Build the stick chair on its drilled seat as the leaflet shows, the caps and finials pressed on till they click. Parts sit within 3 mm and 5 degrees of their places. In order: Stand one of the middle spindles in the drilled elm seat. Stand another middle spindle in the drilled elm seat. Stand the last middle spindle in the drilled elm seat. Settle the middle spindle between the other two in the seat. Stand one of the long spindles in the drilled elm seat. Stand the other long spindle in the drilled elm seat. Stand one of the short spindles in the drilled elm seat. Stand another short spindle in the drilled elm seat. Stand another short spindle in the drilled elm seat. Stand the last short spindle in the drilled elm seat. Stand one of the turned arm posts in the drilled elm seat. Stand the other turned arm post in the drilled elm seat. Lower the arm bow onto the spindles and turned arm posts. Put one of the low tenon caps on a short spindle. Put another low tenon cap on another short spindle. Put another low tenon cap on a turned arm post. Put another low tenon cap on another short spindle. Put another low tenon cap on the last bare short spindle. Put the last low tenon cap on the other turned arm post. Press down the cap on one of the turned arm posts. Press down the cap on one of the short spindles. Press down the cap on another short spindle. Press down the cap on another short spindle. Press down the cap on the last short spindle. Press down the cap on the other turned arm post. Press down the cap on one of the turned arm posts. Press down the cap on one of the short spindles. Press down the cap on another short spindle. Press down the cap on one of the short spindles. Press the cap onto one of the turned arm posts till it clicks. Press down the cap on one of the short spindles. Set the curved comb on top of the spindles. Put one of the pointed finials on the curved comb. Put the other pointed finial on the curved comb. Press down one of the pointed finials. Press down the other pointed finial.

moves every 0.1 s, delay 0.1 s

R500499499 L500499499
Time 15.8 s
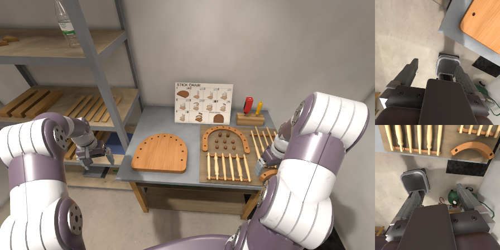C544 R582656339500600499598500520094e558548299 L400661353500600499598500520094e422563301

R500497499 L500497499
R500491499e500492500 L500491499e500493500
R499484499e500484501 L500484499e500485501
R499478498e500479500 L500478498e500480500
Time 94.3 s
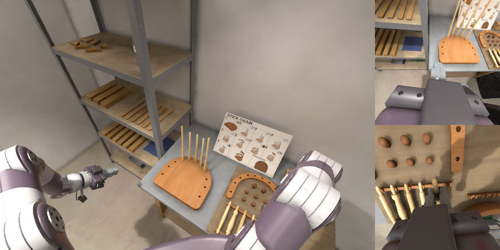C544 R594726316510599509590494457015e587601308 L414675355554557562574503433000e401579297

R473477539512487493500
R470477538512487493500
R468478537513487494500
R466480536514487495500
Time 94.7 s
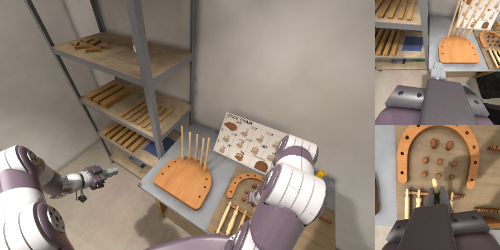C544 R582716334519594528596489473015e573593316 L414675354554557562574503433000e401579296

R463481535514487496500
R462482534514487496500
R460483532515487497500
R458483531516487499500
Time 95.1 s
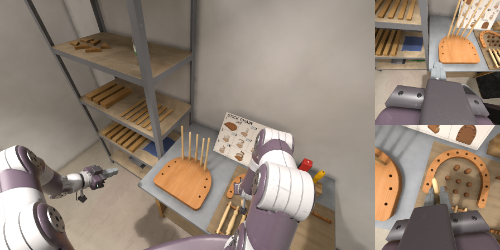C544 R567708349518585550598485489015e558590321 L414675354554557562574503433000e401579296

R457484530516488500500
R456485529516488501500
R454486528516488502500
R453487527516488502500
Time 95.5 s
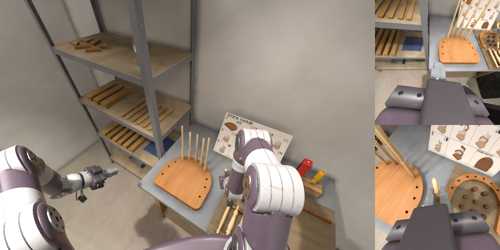C544 R548702363508571570599485503015e545591323 L414675354554557562574503433000e401579296

R452488526516489503500
R451488525515489505500
R450489525515489505500
R449490525516489506500
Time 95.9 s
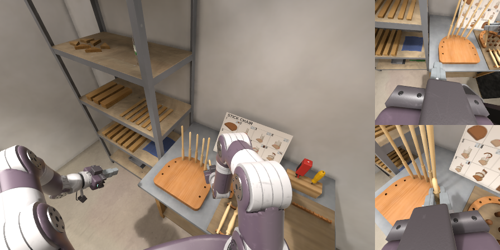C544 R527697375493553585598488516015e533597324 L414675354554557562574503433000e401579296

R449492525516490507500
R450494526515491508500
R451495526515491508500
R452497526515492509500
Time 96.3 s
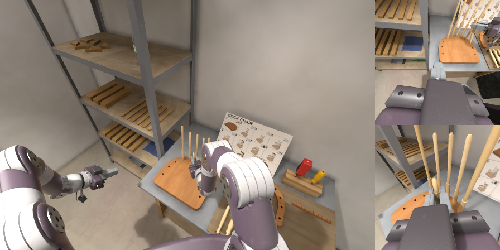C544 R505694387477530592596492527015e522607325 L414675354554557562574503433000e402579296

R454499528514493509500
R457501530513494509500
R463504531511495508500
R471508532507496505500
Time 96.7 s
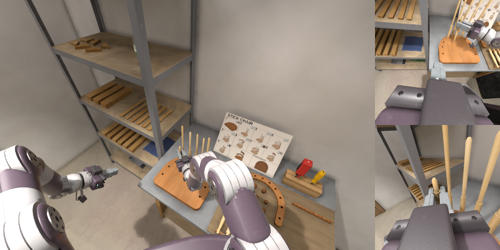C544 R485695402466507594594498535015e514623326 L415675354554557562574503433000e402579296

R481510525504498503500
R492510514
R498506505
R500502501
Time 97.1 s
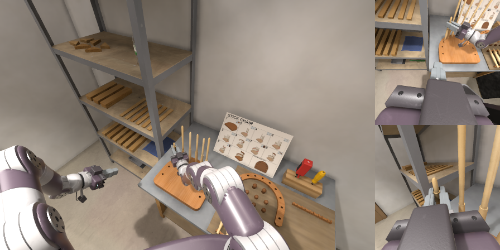C544 R478699411463500593593500537015e512639326 L415675354554557562574503433000e402579296

hold
hold
hold
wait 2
R503498499
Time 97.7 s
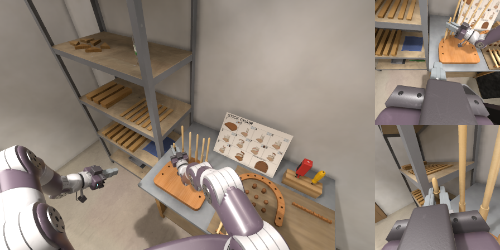C544 R478699412463500593593500537015e512640326 L415675354554557562574503433000e402579296

hold
hold
hold
R500503499
R500507500
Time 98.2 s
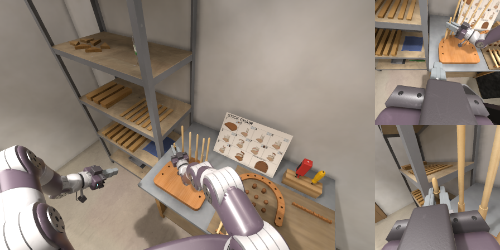C544 R478699412463500593593500537015e512639326 L415675354554557562574503433000e402579296

R501508500
R501509499
R501512499
R501514498499500500500
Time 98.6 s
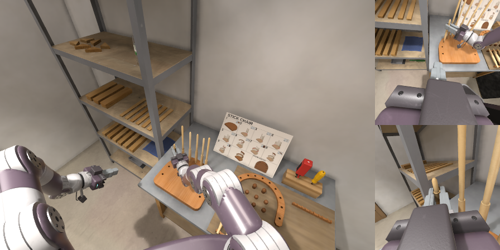C544 R478703412463500593593500537015e513644325 L415675354554557562574503433000e402579296

R501513498
R501511499
R501506499
hold
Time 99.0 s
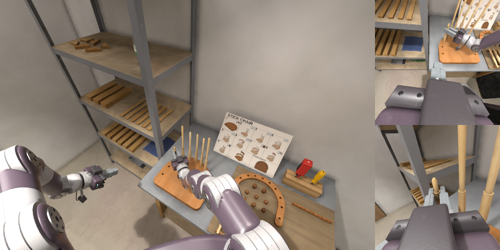C544 R478709412463500593593500537015e513652323 L415675354554557562574503433000e402579296

hold
hold
R502501498500500500513
hold
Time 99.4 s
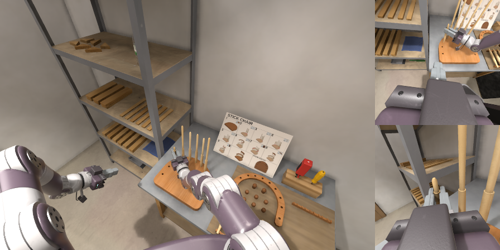C544 R478709412463500593593500537016e513652323 L415675354554557562574503433000e402579296

hold
hold
R502498495
R505498489
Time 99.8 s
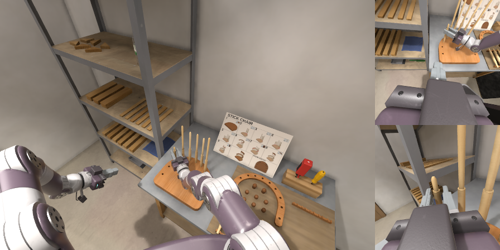C544 R478710412463500593593500537028e514652323 L415675354554557562574503433000e402579296

R511498480498500499500
R519499470495501498500
R527501466492503496500
R534503465488504494500
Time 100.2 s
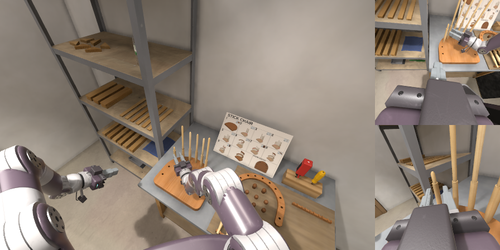C544 R483710403464505593593500536028e514644323 L415675354554557562574503433000e402579296

R538504467485505493500
R541505469485506494500
R542506471485506494500
R543506473484507494500
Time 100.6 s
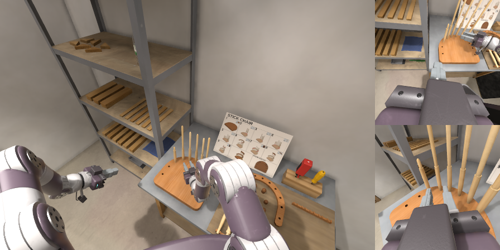C544 R501712386473531591596498529028e518628325 L415675354554557562574503433000e402579296

R544506474484508495500
R544507474484509495500
R543507475484509496500
R543507476485510497500
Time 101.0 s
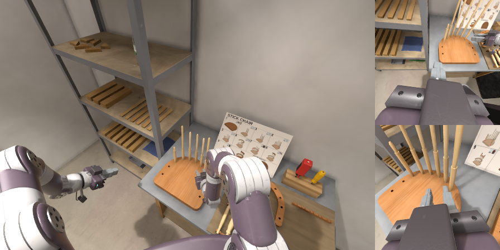C544 R519715374487554583598496518028e526616326 L414675354554557562574503433000e401579296

R543507476485510497500
R542507475484510498500
R541507475484511499500
R540507475485511499500
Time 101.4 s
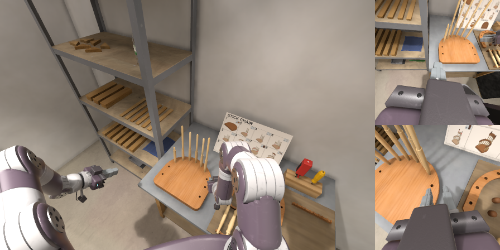C544 R537718363500572569600496504028e536609326 L414675354554557562574503433000e401579296

R539507475485511499500
R539507474485512500500
R537507473485512502500
R535507472485512502500
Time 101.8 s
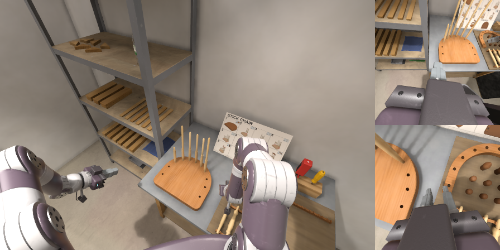C544 R554722352509586551599496488028e548604326 L414675354554557562574503433000e401579296

R534507472486513503500
R533507471486513503500
R531507469486512504500
R528507468487512505500
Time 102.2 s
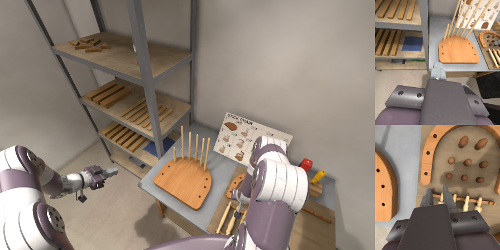C544 R568725340512595530596497471028e560601323 L414675354554557562574503433000e401579296

R526507466487513505500
R523507465487513506500
R518508465488512506500
R513510466490511506500
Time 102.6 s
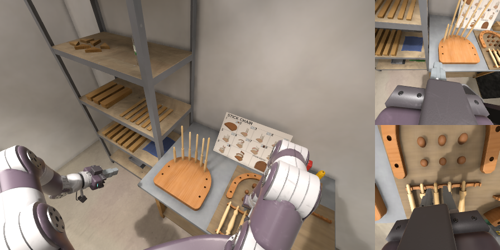C544 R577728327507599512590499456028e573601319 L414675354554557562574503433000e401579296

R508511473492508505500
R504511485495504503500
R501507494
R500502498
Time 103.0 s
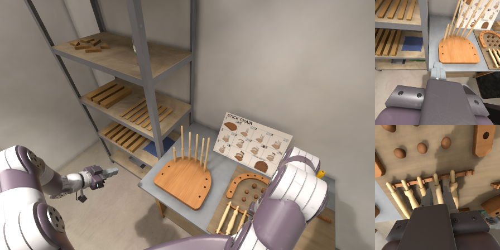C544 R581733316500600500584500446028e580606315 L414675354554557562574503433000e401579296

hold
hold
hold
R500500499
R500505499
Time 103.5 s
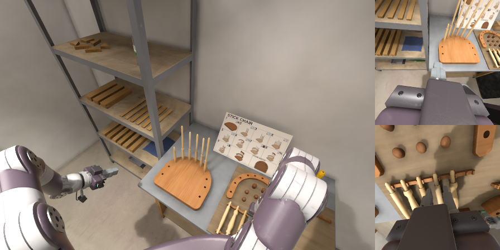C544 R581733316500600500584500446028e580606315 L414675354554557562574503433000e401579296

R500514498
R500519498
R500518499
R500512499
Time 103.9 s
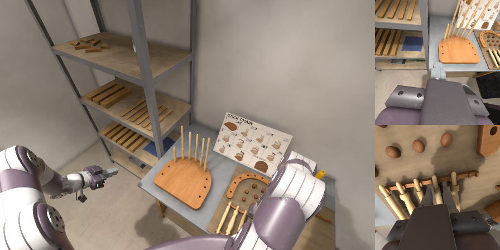C544 R581739315500600500584500446028e581612315 L414675354554557562574503433000e401579296

R500505499
hold
hold
hold
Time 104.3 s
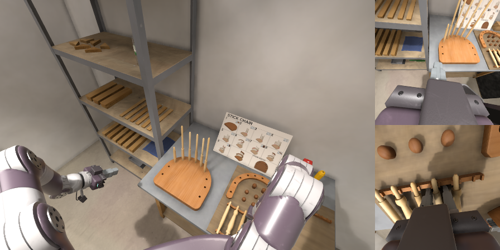C544 R581743315500600500584500446028e581616315 L414675354554557562574503433000e401579296

hold
hold
R499499500
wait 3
R500500499500500500472
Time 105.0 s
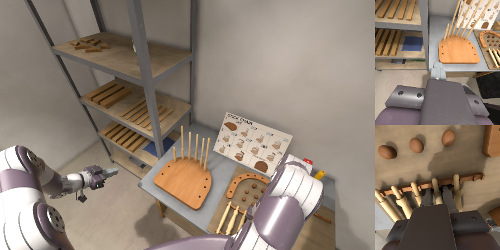C544 R580743315500600500584500446028e581616315 L414675354554557562574503433000e401579296

hold
hold
hold
R499495499
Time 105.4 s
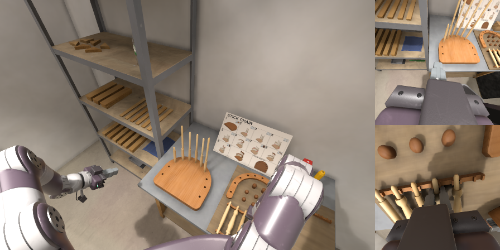C544 R580743315500600500584500446015e581616315 L414675354554557562574503433000e401579296

R499488499
R499479504501499499500
R497471512503497498500
R493468521506494496500
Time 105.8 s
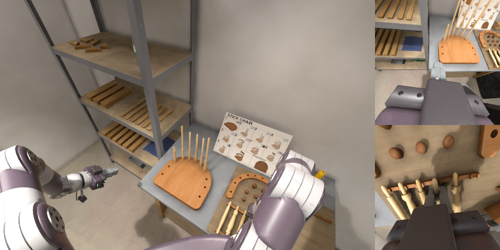C544 R580736317501600501585500447015e580611315 L414675354554557562574503433000e401579296

R488471530509490494500
R483474535511488494500
R478476535512487494500
R474477532513487495500
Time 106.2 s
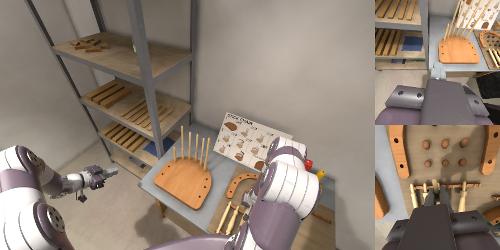C544 R575724331509598516592498460015e570599319 L414675354554557562574503433000e401579296

R472478530513487495500
R470479529513487496500
R467481527513487497500
R466481527514487498500
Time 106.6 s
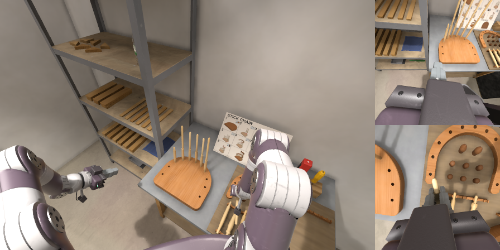C544 R562714344512593536597496478015e557592322 L414675354554557562574503433000e401579296

R464482525515487498500
R462483524515487499500
R461484523515488500500
R460484522515488501500
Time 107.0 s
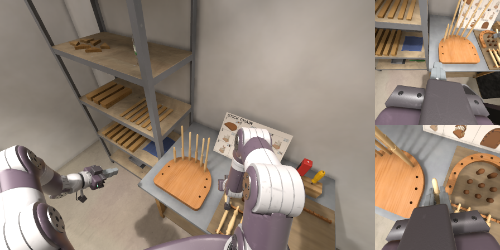C544 R547707355507582556600495495015e544590323 L414675354554557562574503433000e401579296

R459485521515488501500
R458486520515488502500
R457486519515488503500
R456487519515489503500
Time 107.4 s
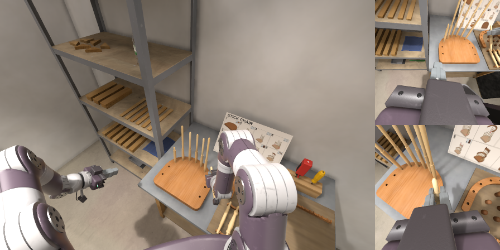C544 R531702364497570571599495509015e533592323 L414675354554557562574503433000e401579296

R455488519516489504500
R455489518516489505500
R455490518516490505500
R454492519515491506500
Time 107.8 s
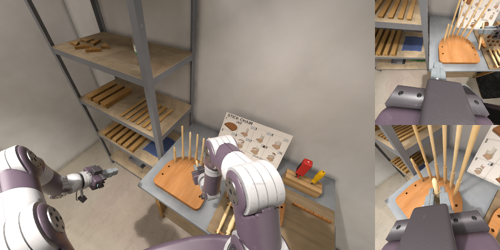C544 R512697373481552584597496524015e523598322 L414675354554557562574503433000e402579296

R453493520515491507500
R454495521516491507500
R455497522516492508500
R456498524515493508500
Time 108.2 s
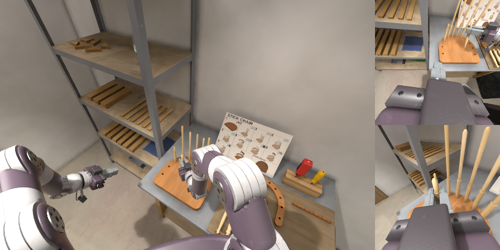C544 R489694384465525590593498537015e514610322 L414675354554557562574503433000e402579296

R458501527515494508500
R463504528512495507500
R471508528508497505500
R481510523504498503500
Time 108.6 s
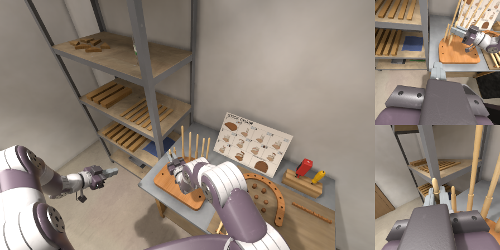C544 R471696398456503590590500544015e508628323 L415675354554557562574503433000e402579296

R492509513
R498506505
hold
R501500499
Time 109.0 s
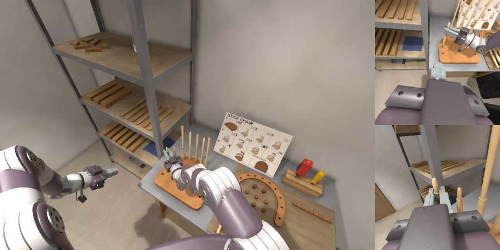C544 R467699403455500589589500545015e507638323 L415675354554557562574503433000e402579296

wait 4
R502499499
hold
R502499500
hold
hold
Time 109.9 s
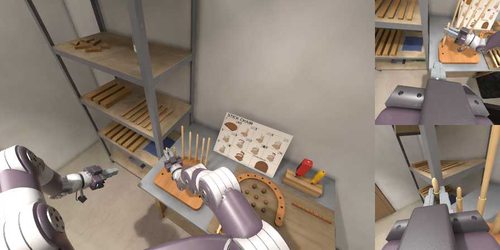C544 R467700404455500589589500545015e508639323 L415675354554557562574503433000e402579296

R501502498
R500506498
R500508499
R501509499
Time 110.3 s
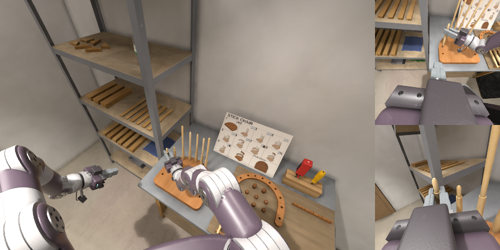C544 R467701403455500589589500545015e508640323 L415675354554557562574503433000e402579296

R502511499
R501513499
R501513499
R501510498
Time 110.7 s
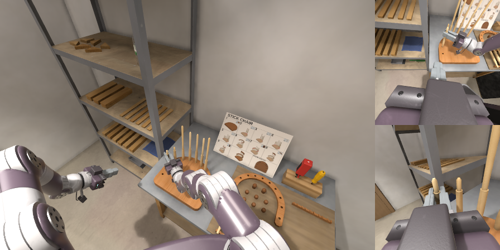C544 R467707404455500589589500545015e508647321 L415675354554557562574503433000e402579296

R502505498
hold
hold
hold
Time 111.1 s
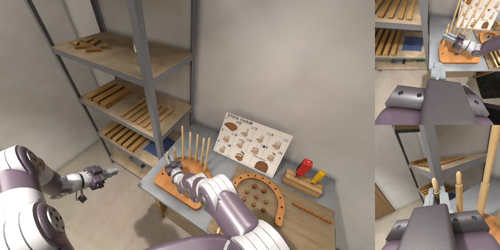C544 R467709404455499589589500545015e509650321 L415675354554557562574503433000e402579296

R501501499499500499513
hold
hold
hold
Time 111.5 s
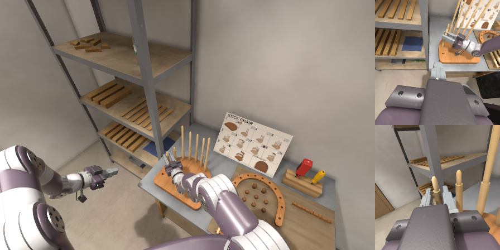C544 R467710403455501589589500545028e509650320 L415675354554557562574503433000e402579296

R503498496
R506498489
R513498481498501500500
R522499473496501498500
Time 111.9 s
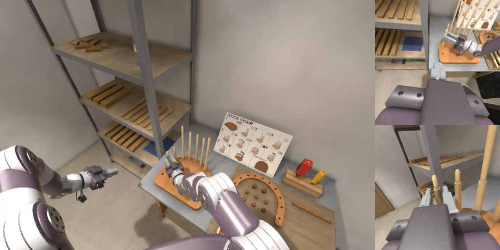C544 R469710400455501590590500545028e509648320 L415675354554557562574503433000e402579296

R531501471492503496500
R539503474488505495500
R544504478486506494500
R545505481485507494500
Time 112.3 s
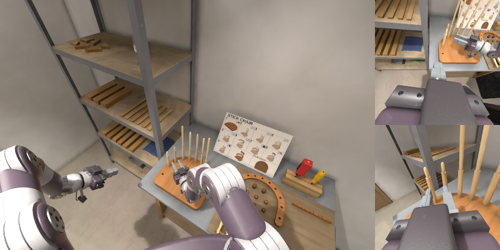C544 R483711388461518590592500540028e511635321 L415675354554557562574503433000e402579296

R546505483485508495500
R546506485485509495500
R546506486485510495500
R546506486485510496500
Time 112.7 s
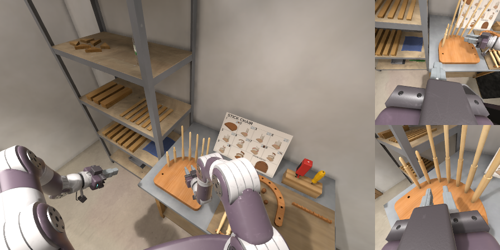C544 R503713380474541587596501528028e519622324 L414675354554557562574503433000e401579296

R546507486485511497500
R545507485484511497500
R544506485484511498500
R544506484485511498500
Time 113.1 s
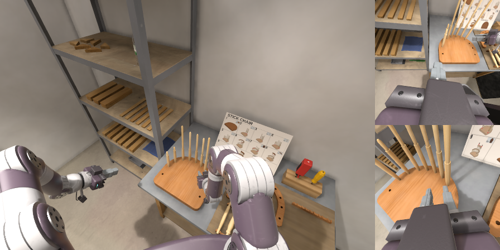C544 R522716374489562578599501513028e528613326 L414675354554557562574503433000e401579296

R543507483485511499500
R541507482485512500500
R540507480485512500500
R539506479485512500500
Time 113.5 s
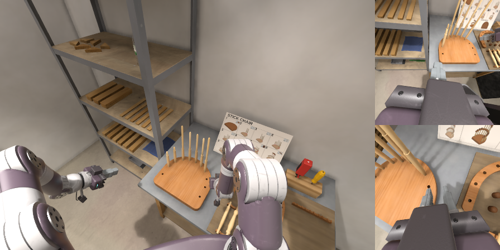C544 R540719366501578563600502495028e538606327 L414675354554557562574503433000e401579296

R538507477485512501500
R537507475485512502500
R535507473486512502500
R533507471486512502500
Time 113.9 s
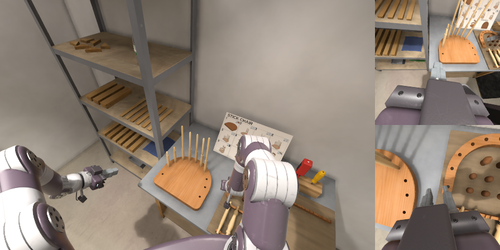C544 R556723355508590544597502478028e549602326 L414675354554557562574503433000e401579296

R530507469486512503500
R526507466486512504500
R522508462486512505500
R518508460486512505500
